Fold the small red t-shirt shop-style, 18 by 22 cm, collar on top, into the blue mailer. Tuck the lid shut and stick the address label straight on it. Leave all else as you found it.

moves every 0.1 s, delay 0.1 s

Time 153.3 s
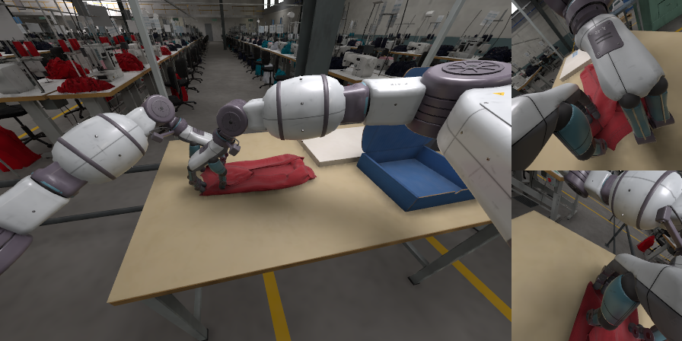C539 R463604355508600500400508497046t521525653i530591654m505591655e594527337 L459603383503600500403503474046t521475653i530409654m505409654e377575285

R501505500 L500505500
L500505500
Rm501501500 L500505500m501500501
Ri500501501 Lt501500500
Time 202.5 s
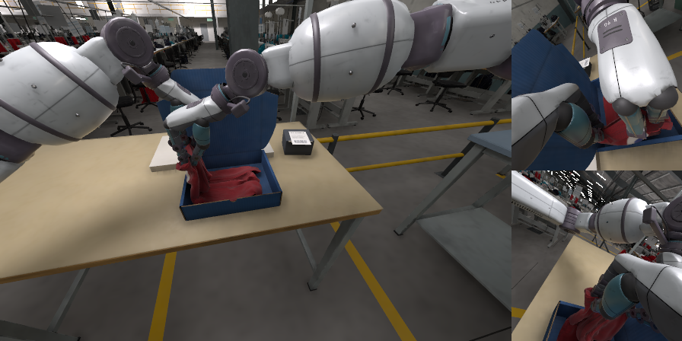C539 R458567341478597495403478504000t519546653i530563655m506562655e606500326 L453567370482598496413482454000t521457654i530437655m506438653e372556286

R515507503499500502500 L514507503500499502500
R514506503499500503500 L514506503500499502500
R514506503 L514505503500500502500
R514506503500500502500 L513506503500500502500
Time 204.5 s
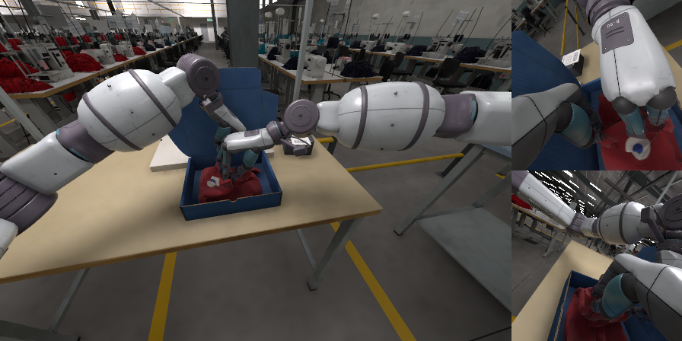C539 R482585346461592491408461505000t519546653i530563655m506562655e633530316 L476585375468594493419469451000t521457654i530438655m506438653e389559300

R507510501499500502500 L508510502
R507509501499500502500 L506510501500500502500
R504506501 L503506500
L502502500
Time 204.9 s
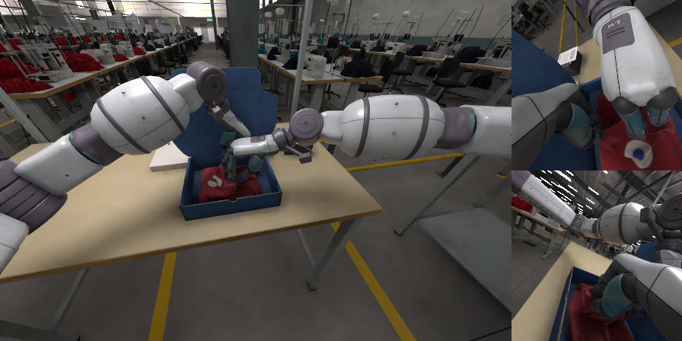C539 R484589347457590490410458506000t519546653i530563655m506562655e636536314 L479589376466594493420467450000t521457654i530438655m506438653e391560301

hold
hold
hold
hold
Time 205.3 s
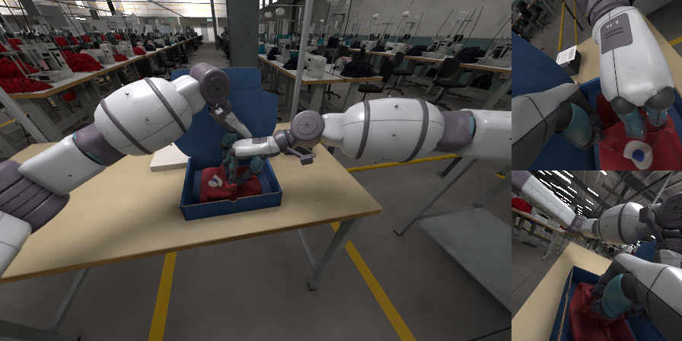C539 R485589347457590490410457506000t519546653i530563655m506562655e637537314 L480589376465593493420466450000t521457654i530438655m506438653e392560301

R502502500501500500500 L501502500
R503504500 L503504500
R504505500 L504505501499499500500
R504505501 L504505501
R505505501 L504505501
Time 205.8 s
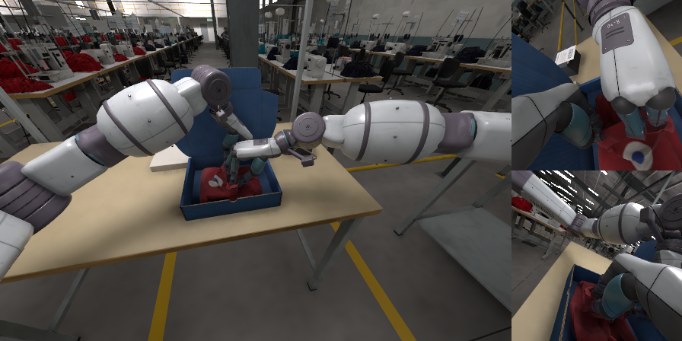C539 R486590347457590491410457506000t519546653i530563655m506562655e637538314 L481591376465593492420466450000t521457654i530438655m506438653e393561302

R504505500 L503505501
R503503500
hold
L500500500
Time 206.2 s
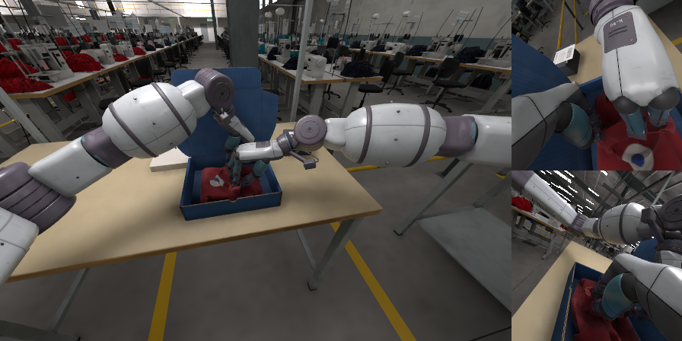C539 R487592347457590491410457505000t519546653i530563655m506562655e638539313 L482592376465593492421466450000t521457654i530438655m506438653e394562302

hold
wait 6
R500500500501500498500 L501500500501500498500
R501500500501500496500t505525491i499483493m500493496 L502500500501500497500t503471489i499516493m500503498
R501499500501500495500t503509496i500499498m500505498 L502500500501501496500t501488495i500498499m500493500
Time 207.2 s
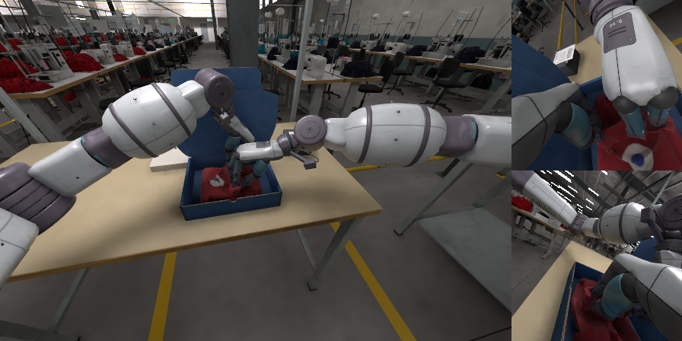C539 R487592347458590491409458505000t519546653i530563655m506562655e638538313 L482592376466594492420467450000t521457654i530438655m506438653e393562302

R502499501501500495500t502495500i500513500m500513500 L502500500501501496500t501503499i501489500m500486501
R502500501501500495500t502491501i500515500m501514500 L502500500501501496500t501507500i501484501m500484502
R502500500501500495500t502488501i500515499m500513500 L502500500501500496500t501510500i501485499m500487501
R502500500501500495500t501493501i500507500m500506500 L502500501501500496500t500506500i500492499m500494500
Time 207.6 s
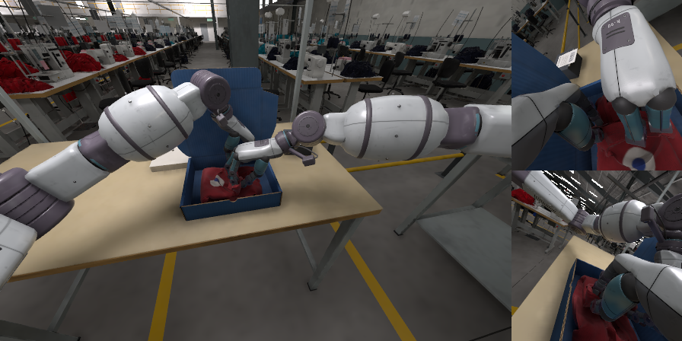C539 R488593348464593493407464505010t521543653i530573655m506574654e637533314 L483592377471596494418472450011t522458653i530427655m506426654e392564301

R502499500501500495500t500498500i500501500m500502500 L502500501501501496500t500502500i500499499m500499500
R501499500501500495500t500501500m500499500 L502500500500501496500i500502500m500502500
R502500500501500495500 L503501500500501496500t500496500i500501500m499500500e496502497
R504500501501500494500 L504501501501500496500t500492498i500502499m500501499
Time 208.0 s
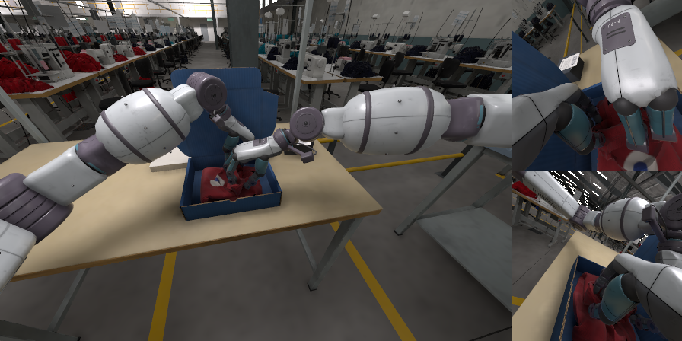C539 R489593348471595494404471504023t521536653i530579655m506579654e635528315 L484592377477597495416477450023t522463653i530420654m506420654e391566299

R506500501501500494500 L506500502501500496500t500491498i500503499
R506499501501500494500 L507500501501501495500t500495499i500502500
R507500501501500494500 L507500501501501495500
R506499502501500494500 L506500501501500495500
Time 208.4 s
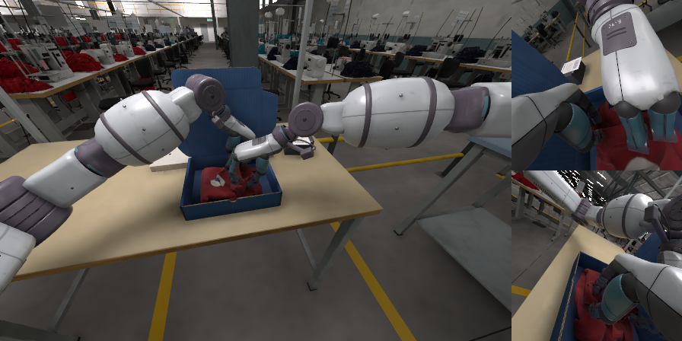C539 R492593348478598496402479504021t521537653i530579655m506579654e634523315 L487593377483598496414483451013t522455652i530423654m506421653e391568299

R506500502501500494500 L507500502501500495500t500501500i500499500
R507500501501500494500 L507501502501501495500t500502501m500500501
R507500501502500494500 L507501502501501495500t500503501i500498500
R507499501501500495500 L507500501501500496500
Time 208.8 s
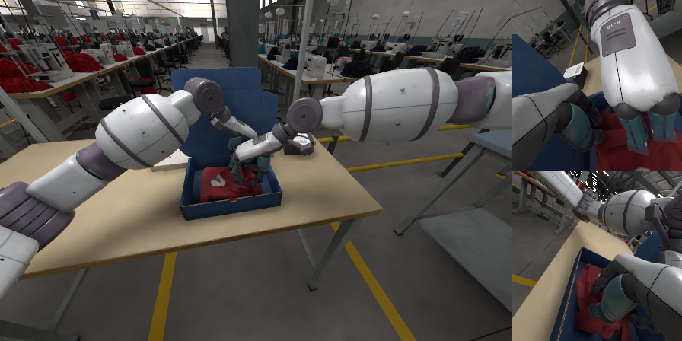C539 R495593349487599497401487504021t521537653i530579655m506579654e633519315 L490593378490599498413490452014t522456652i530422654m506421654e391571298

R506500501501500496500 L506499501501500497500t500506501i500499501
R506499501501500496500 L506500501501501497500
R506500501501500496500 L507500502500501497500
R505500501500500496500 L506500501500501497500
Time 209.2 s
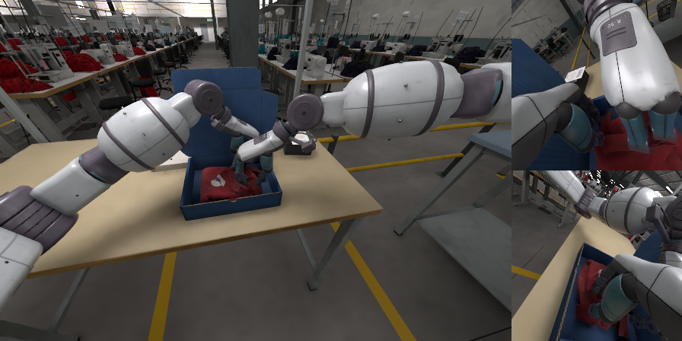C539 R498593350493600499400493504021t521537653i530579655m506579654e632516315 L493592379495600499412495452020t522461653i530421655m506421654e391573298

R506500502500500496500 L506500501501500497500
R506499501501500496500 L506500501501500497500
R506498501501500497500 L506499501501501498500
R504495500 L505495501
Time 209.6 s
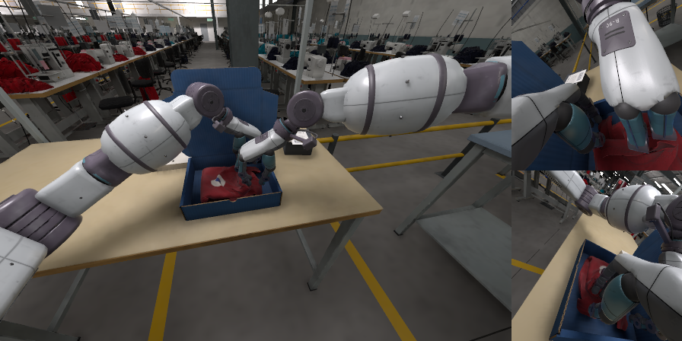C539 R501593350498600500400498504021t521537653i530579655m506579654e632514314 L496593379499600500412499452021t522463653i530421655m506421654e393575298

R502492501500500499500 L503491500500500499500
R500489500 L501489500
R500489500 L500489500
R500489500 L500489500
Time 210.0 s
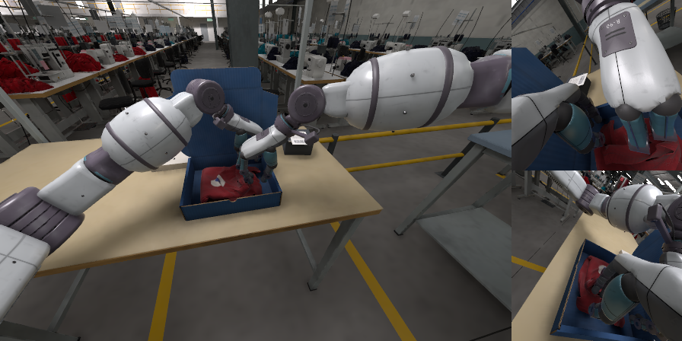C539 R502590350500600500400500504021t521537653i530579655m506579654e632512314 L497590379500600500412500453021t522463653i530421655m506421654e393574298

R501489500 L501489500
R501489500 L501490500
R500489500 L500489500
R499485500 L499485500
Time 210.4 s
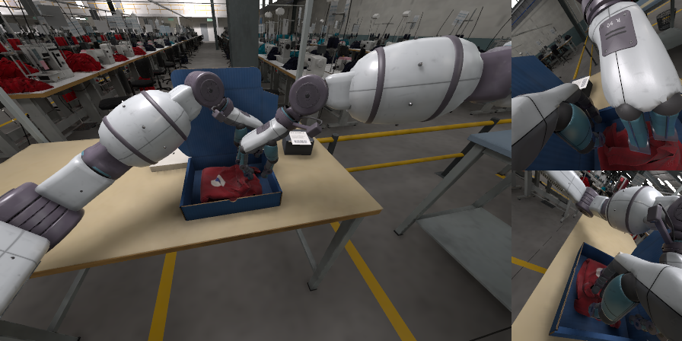C539 R502585350500600500400500504021t521537653i530579655m506579654e632510313 L497585379500600500412501453021t522463653i530421655m506421654e394572299

R498480500e499496499 L498480500
R498478499 L498477500e499485504
R498478499 L498478500e499484504
R498478500 L498478500
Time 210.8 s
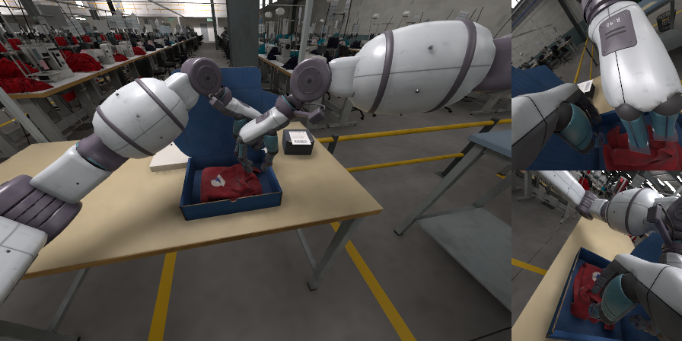C539 R502578350500600500400500503021t521537653i530579655m506579654e632508312 L497577379500600500412501453021t522463653i530421655m506421654e394567301

R498479500 L498480500
R499487500 L499487500
L500495500
L500500500
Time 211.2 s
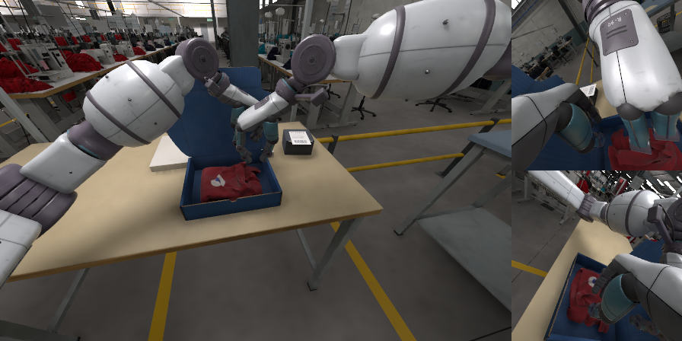C539 R501570350500600501400500503021t521537653i530579655m506579654e632505311 L496569379500600500412501453021t522463653i530421655m506421654e394563302

hold
hold
hold
Rt510480500
Rt509472501
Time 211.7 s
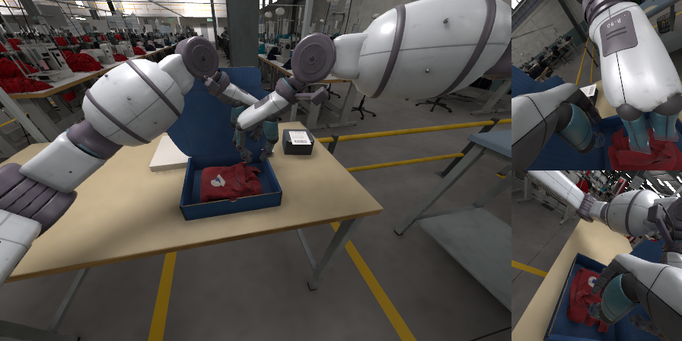C539 R501570350500600500400500504021t521537653i530579655m506579654e632505311 L496569379500600500412500453021t522463653i530421655m506421654e394562302

Rt508469501
Rt508475500
Rt508479498
Rt509481497
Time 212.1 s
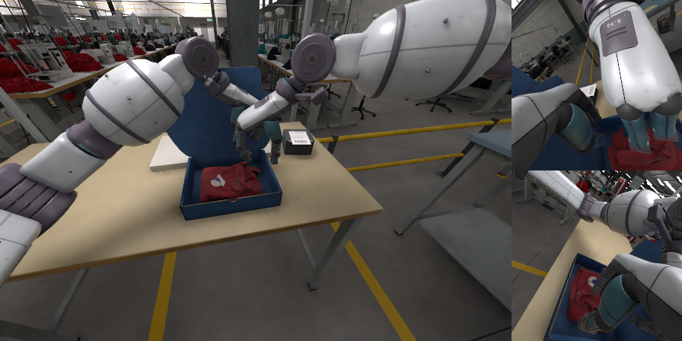C539 R501570350500600500400500504054t532504655i530579655m506579654e632505311 L496569379500600500412500453021t522463653i530421655m506421654e394562302

Rt509482495
Rt510483494
Rt511484492
Rt512489493
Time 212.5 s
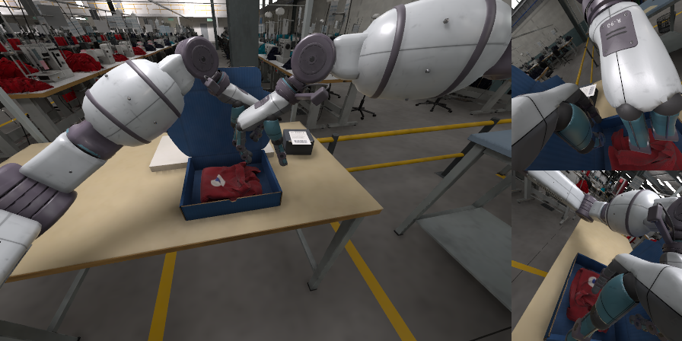C539 R501570350500600500400500504078t544481650i530579655m506579654e632505311 L496569379500600500412500453021t522463653i530421655m506421654e394562302

Rt513494494
Rt512498496
Rt509499497 L498501500t500497500i500503500m500502500
R499500500500499502500t508500498 L491502497500501499500t500494500i500506500m500505500
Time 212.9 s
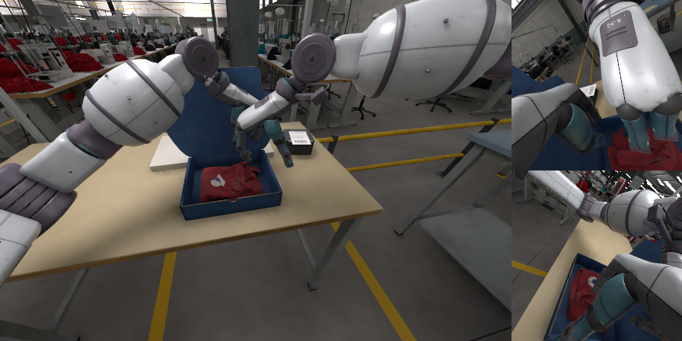C539 R501570350500600500400500504088t560470642i530579655m506579654e632505311 L496569379500600500412500453021t522463653i530421655m506421654e394562302

R497501501500497504500t510500497 L482503494501502498500t500494500i500506500
R497502501499497504500t511500496 L477504493501502497500t500495500i500506500m500505500
R497502501499497504500t512499494 L477504493500502497500t500499500i500502500m500502500
R497502501499497504500t512499494 L477505493500502498500t500494498i500505498m500502499
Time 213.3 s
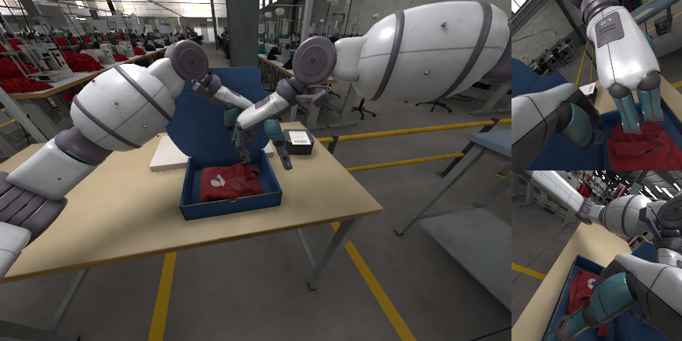C539 R500570350496600500400496501087t572472639i530579655m506579654e633508311 L490570377503600502411503455010t522457654i530427655m506426654e389565298

R498502501499497504500t510501496 L477504493501502498500t500499500i500501500m500501500
R498502501499497504500t508501496 L478504493500502497500t500498500i500502500
R497501502500497504500t511501494 L477505493500502497500t500495499i500504499m500502500
R497501502500497504500t510500494 L477504493500502498500t501488496i500508497m500504498e483504484
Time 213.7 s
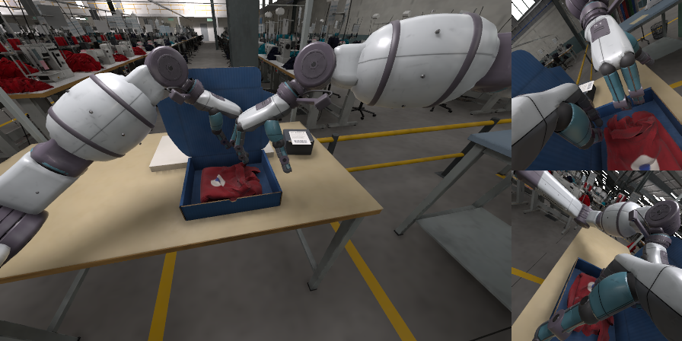C539 R499571351491600498401491496085t586473633i530579655m506579654e633511312 L481572374507600502410507457005t522454653i530430655m506428654e382569292

R497502501499497505500 L477504493500502498500t500501500i500498500m500501500
R497502501499497505500t509501494 L477504493500503498500i500496501
R497503501499497504500t511502493 L477505493500503497500m500499501
R497502501500497504500t510502493 L477505493500502497500
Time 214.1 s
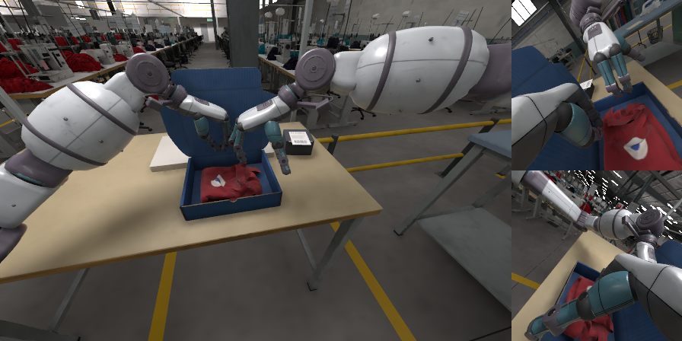C539 R497571351484599497402484492084t597474627i530579655m506579654e634515313 L472574371510599502409510461001t522452652i530431654m506430654e375572285

R496503501500497504500t509502493 L478506493501501498500
R494507505t509501492 L485512493500501499500
R491512508 L492518493
R489515510t506502495 L496523494
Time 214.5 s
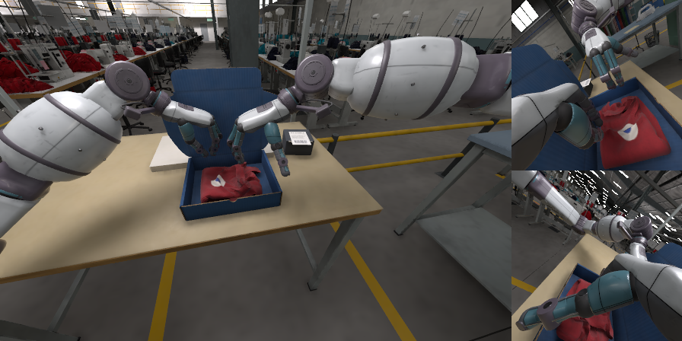C539 R495573352479598496403479489081t610477617i530579655m506579654e634519314 L463577369513599503408514463003t522454653i530430654m506430654e370575279

R489516511t507503494 L496524494500500500500e493509488
R489516510t507503494 L496522493
R489515509t507503495 L496522492
R489514510500500500500t506503495 L496522492
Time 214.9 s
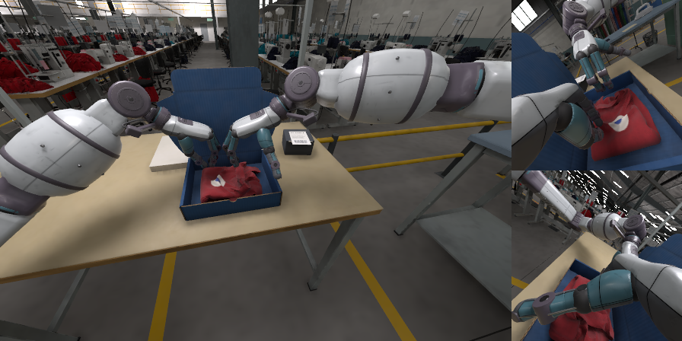C539 R491579356480598496403479488078t619480610i530579655m506579654e629521318 L462587366513599503408513463003t522454653i530430654m506430654e368579274

R489514510t507502492 L496522493
R493509506t509502488 L497513497
Rt508502490 L499505499
Rt506503493
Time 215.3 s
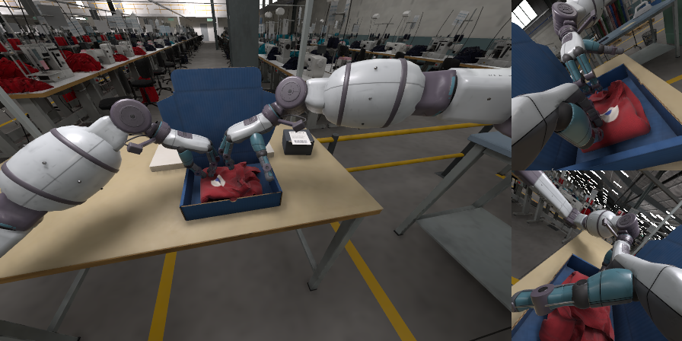C539 R486584360480598495403479488074t628484601i530579655m506579654e624523322 L460595363514599503408514463003t522454653i530430654m506430654e366583269

Rt506503492
R500500500t507503490
Rt506503490
Rt506503490
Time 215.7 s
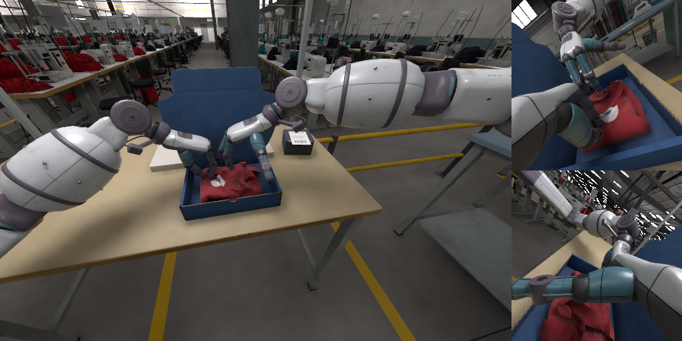C539 R486584360480598496403479488069t637490591i530579655m506579654e624523322 L460595363513599503408514463003t522454653i530430654m506430654e366584269

Rt505502490 L500500500
R500500500t504502492 L500501500
Rt505503490 L500502500
Rt504503491 L500503500
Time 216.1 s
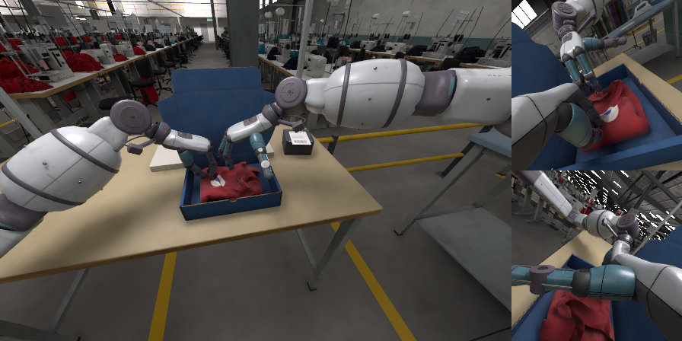C539 R486584360480598496403479488064t644494579i530579655m506579654e624523322 L460595363513599503408514463003t522454653i530430654m506430654e366584269

Rt504503490 L501503500
Rt504503488
Rt504505489 L500502500
Rt504505489 L500502500
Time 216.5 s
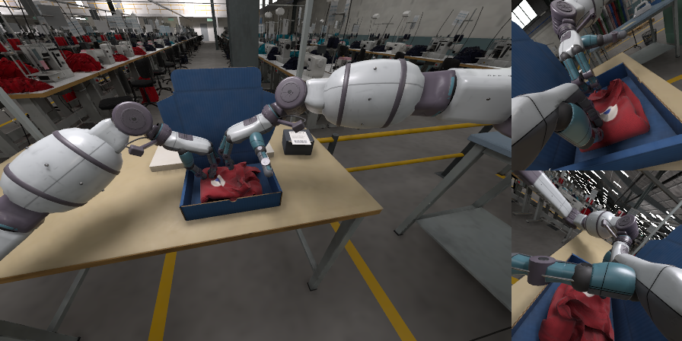C539 R486584360480598496403479488059t649499567i530579655m506579654e624523322 L460596363514599503408514463003t522454653i530430654m506430654e366584269

Rt503505490 L500503500
Rt503505489
Rt502504488 L500502500
Rt502504491 L500502500
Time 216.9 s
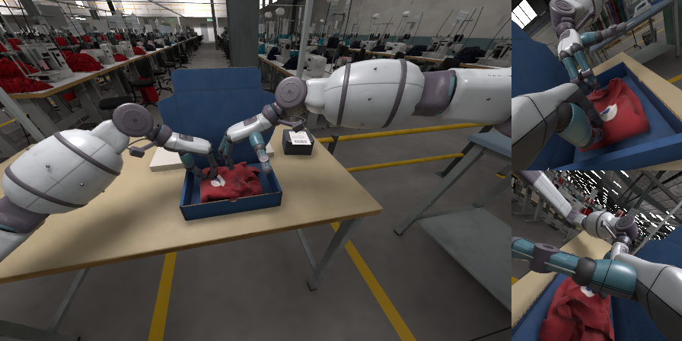C539 R486584360480598496403479488052t654507554i530579655m506579654e624523322 L460597363513599503408514463003t522454653i530430654m506430654e366585269

L500503500
hold
L501502500
L501502500
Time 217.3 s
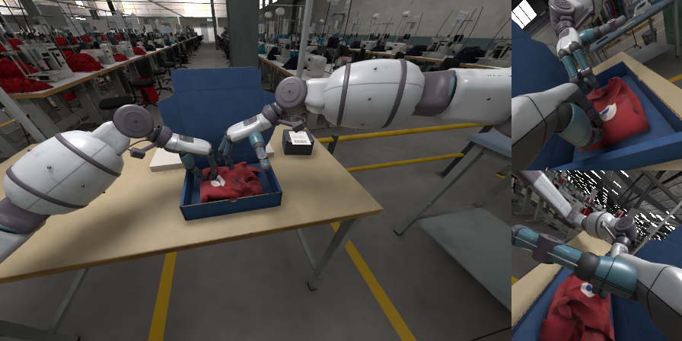C539 R486584360480598496403479488047t656512545i530579655m506579654e624523322 L460598363513599503408514463003t522454653i530430654m506430654e366585269

L501502500
L500502500
L500502500
L500502500
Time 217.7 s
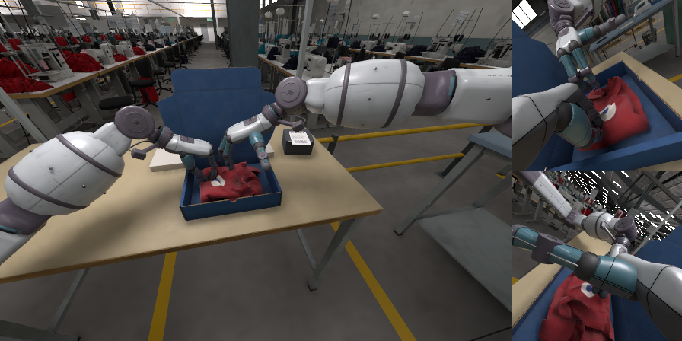C539 R486584360480598496403479488047t656511545i530579655m506579654e624523322 L461598363513599503408514463003t522454653i530430654m506430654e366585268

L500502500
L500502500
L500502500
L501502500
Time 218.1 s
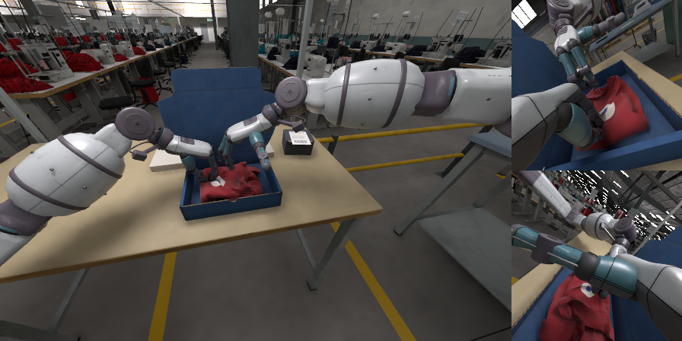C539 R486584360480598496403479488048t656511545i530579655m506579654e624523322 L461599363513599503408514463003t522454653i530430654m506430654e366586268

hold
hold
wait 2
L500501500
L500502500
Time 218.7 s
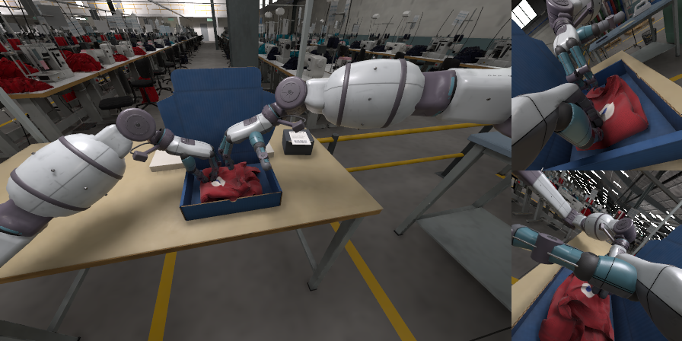C539 R486584360480598496403479488048t656511545i530579655m506579654e624523322 L461600363513599503408514463003t522454653i530430654m506430654e367586268

hold
hold
L500501501
hold
L500501500
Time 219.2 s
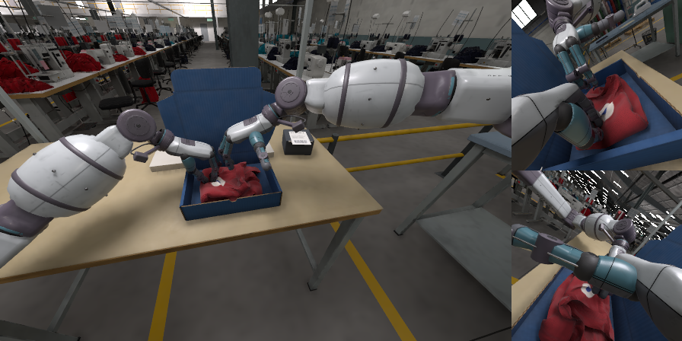C539 R486584360480598496403479488048t656511545i530579655m506579654e624523322 L461600363513599503408514463003t522454653i530430654m506430654e367586268

L500501500
L500502500
hold
L500502500
L500502500
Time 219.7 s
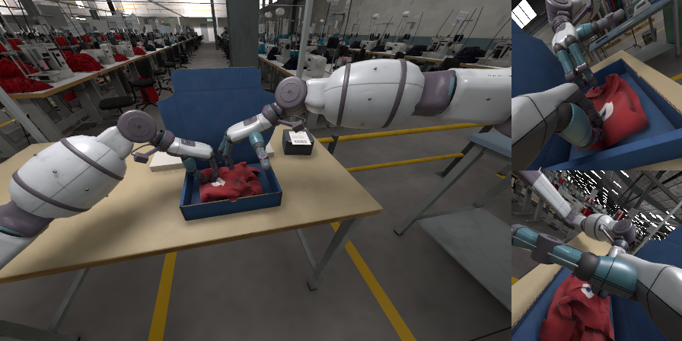C539 R486584360480598496403479488048t656511545i530579655m506579654e624523322 L461601363514599503408514463003t522454653i530430654m506430654e367587268

L501503500
hold
L500502500
L500502500t499501501
hold
Li500499501m500500501
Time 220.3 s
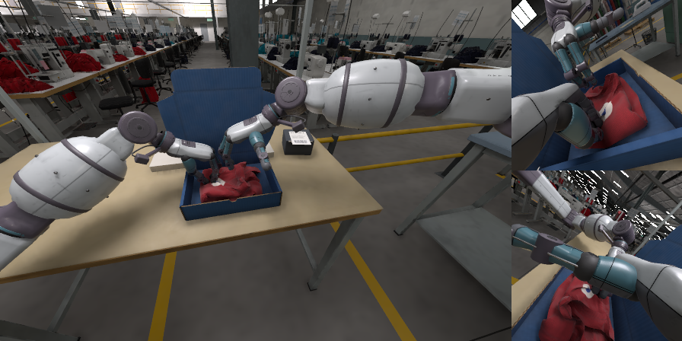C539 R486584360480598496403479488048t656511545i530579655m506579654e624523322 L461602363514599503408514463003t522454653i530430654m506430654e367587268

L500502500t500501500
L500503500
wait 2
Li499499500
Lm499499500
hold
Lt500502500
Lm500499500
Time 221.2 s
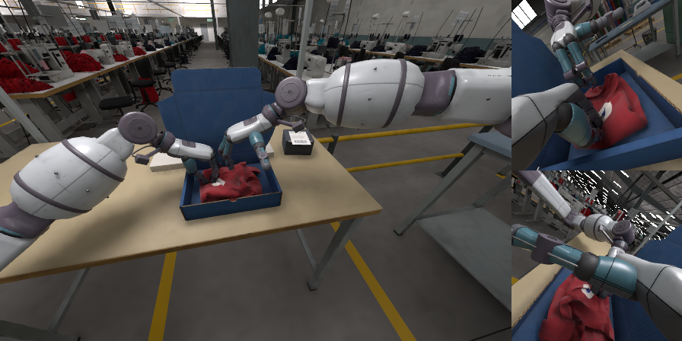C539 R486584360480598496403479488048t656511545i530579655m506579654e624523322 L461602363514599503408514463004t521454653i529430655m505430654e367587268

L500502501i501498500
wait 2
L500503500t500501501
Lt500499500i500499500m501500500
Lt501495499i500503500m501501500
Lt501494498i500503499m500502499
hold
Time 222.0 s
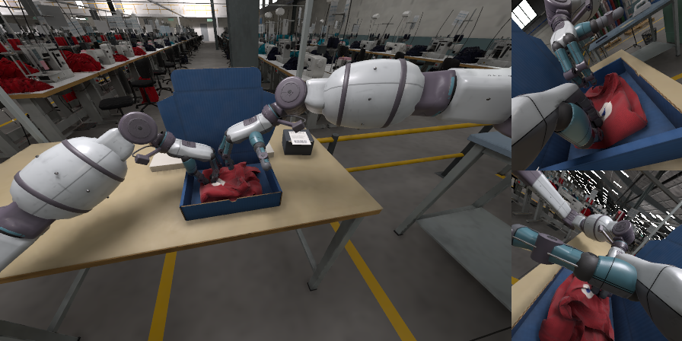C539 R486584360480598496403479488048t656511545i530579655m506579654e624523322 L461602363514599503408514463003t521453653i530430654m506430654e367587268

Lt500498500m500501500
hold
R499505501500500499500 Li500501500
R498511502500500498500 Lt500501500
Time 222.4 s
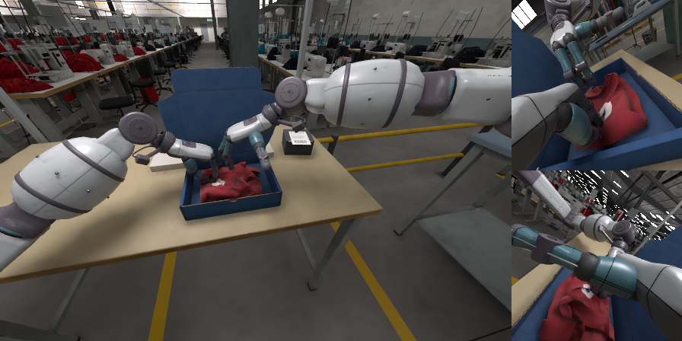C539 R486584360480598496403479488048t656511545i530579655m506579654e624523322 L461602363514599503408514463000t522450652i530432653m506431654e367587268

R496516503501500497500 L500503500i500500501
R496516503501500497500
R497516503501500497500 Lt500502500i500499500
R497515502501500497500 Li500499500
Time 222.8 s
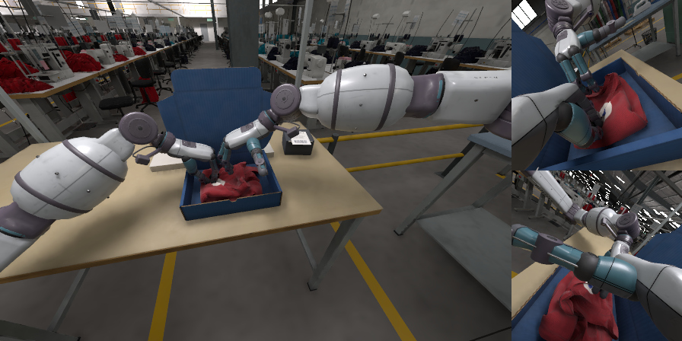C539 R485591361484599496402483488048t656511545i530579655m506579654e621523324 L461602363514599503408514463000t522451652i530432654m506432654e367587268

R498513502
R500511501500500499500
R501510501 Lt500500501
R501509501 Lt500499500
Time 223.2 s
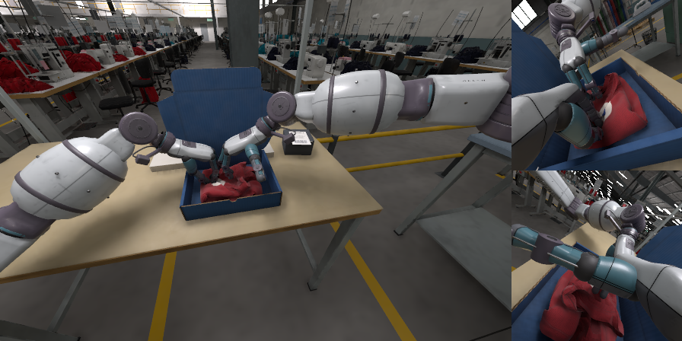C539 R485596361486599497402486488048t656511545i530579655m506579654e619524325 L461602363514599503408514463000t522452652i530432654m506432654e367587268

R501508501
R501508500 Lt500501500
R503506500
R506503501
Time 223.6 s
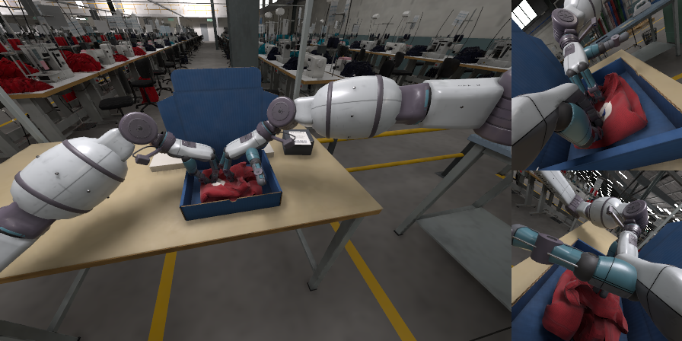C539 R485599361486599497402486488048t656511545i530579655m506579654e619525326 L461602363514599503408514463000t522451652i530432654m506432654e367587268

R508500502
R508500502 Lt500501501
R508500502
R508501502
